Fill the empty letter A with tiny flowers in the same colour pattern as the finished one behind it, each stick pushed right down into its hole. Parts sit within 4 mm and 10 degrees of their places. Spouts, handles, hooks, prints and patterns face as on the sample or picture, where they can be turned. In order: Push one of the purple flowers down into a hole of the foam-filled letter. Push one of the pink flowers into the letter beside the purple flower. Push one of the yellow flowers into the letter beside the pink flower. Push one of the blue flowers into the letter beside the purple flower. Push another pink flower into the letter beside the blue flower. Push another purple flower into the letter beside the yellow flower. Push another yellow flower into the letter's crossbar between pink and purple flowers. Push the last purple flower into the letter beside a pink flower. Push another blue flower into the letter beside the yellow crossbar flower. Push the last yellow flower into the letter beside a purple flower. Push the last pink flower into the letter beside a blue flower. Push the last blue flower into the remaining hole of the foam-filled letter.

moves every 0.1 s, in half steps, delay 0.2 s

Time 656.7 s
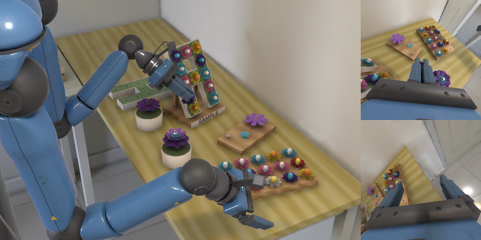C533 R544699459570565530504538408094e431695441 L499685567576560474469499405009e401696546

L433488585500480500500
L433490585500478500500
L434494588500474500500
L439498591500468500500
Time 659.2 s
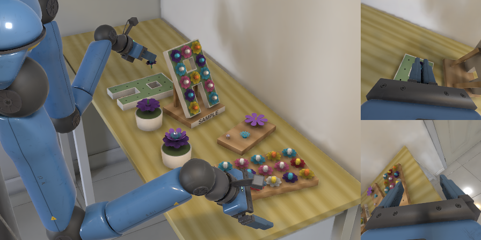C533 R544699458570565530504538408094e431695441 L471694649562560550563500423009e406696554

L517512555
L516518554
L514524549
L511532542
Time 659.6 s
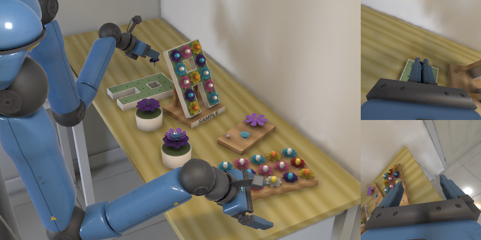C533 R544699459570565530504538408094e431695441 L474697660562560550563500422009e410694563

L507542530
L503548521
L501548510
L501542503
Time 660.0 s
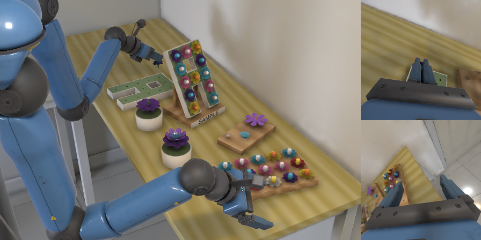C533 R544699458570565530504538408094e431695441 L476706667562560550563500422009e411693567

L498534499
L499524497
L498518499
L500512500
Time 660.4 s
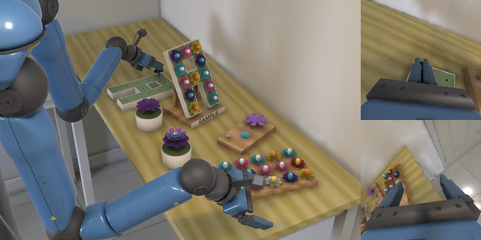C533 R544699458570565530504538408094e431695441 L476714668562560550563500423009e411694565

L500508500
hold
hold
hold
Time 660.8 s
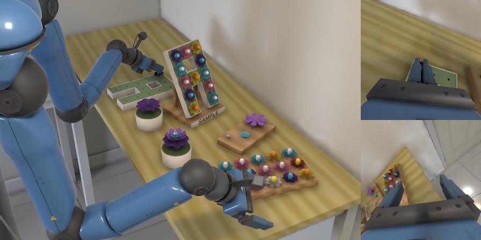C533 R544699458570565530504538408094e431695441 L476716668562560550563500423009e410694565

L500512500
L500522500
L500520500
L498514499
L499510502
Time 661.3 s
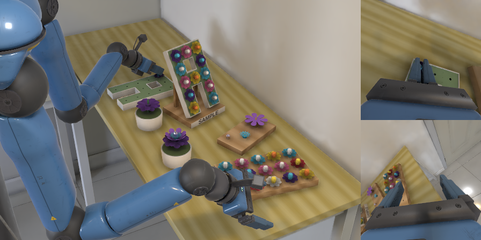C533 R544699458570565530504538408094e431695441 L476718668562560551563500423009e410694564

L499506502
L499504502
hold
hold
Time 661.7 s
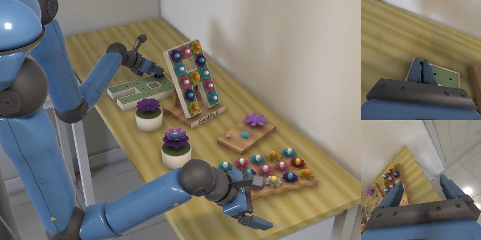C533 R544699458570565530504538408094e431695441 L476718668562560551563500422009e410694564

L500504500501500503516
hold
hold
hold
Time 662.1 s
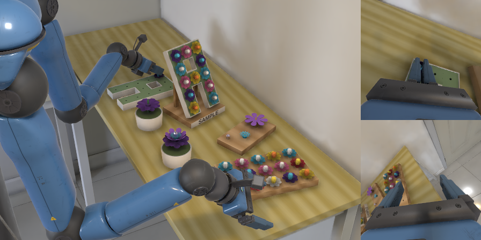C533 R544699458570565530504538408094e431695441 L476718668562560551563500423018e410694564

L500500500
L500490500
L500476500
L497456493500502500500
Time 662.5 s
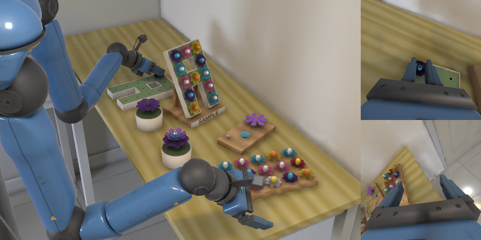C533 R544699458570565530504538408094e431695441 L476718668562560551563500423025e410694564

L494440482500504500500
L489434460500512500500
L485434437500518500500
L482440418499524497500
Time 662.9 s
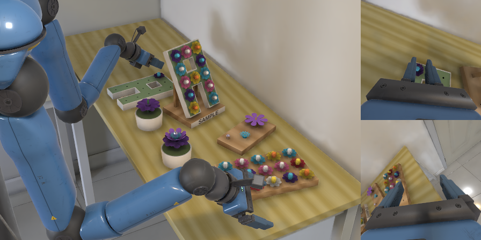C533 R544699459570565530504538408094e431695441 L475706663564560548560501420025e410694563

L481446408499528497500
L485454403501530498500
L488460401501530498500
L493464397499532497500
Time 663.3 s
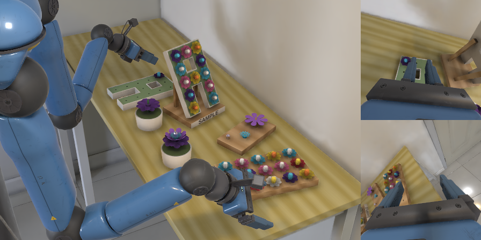C533 R544699458570565530504538408094e431695441 L471694643573559535543500410025e406695555

L497466395499534497500
L505468393498536499500
L514472394498536499500
L524476393499536497500
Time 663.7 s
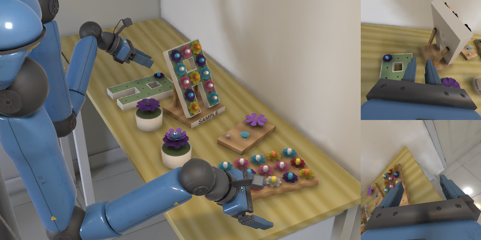C533 R544699458570565530504538408094e431695441 L470686620580558516520500402025e404696547

L530482394501536498500
L541488396500536500500
L549494401498534499500
L556502405498532499500
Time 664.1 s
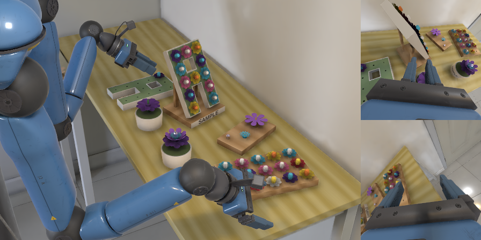C533 R544699458570565530504538408094e431695441 L477682597581558495494501400025e401696542

L562508411498530499500
L566514416498528499500
L569516418500526500500
L572520422500526500500
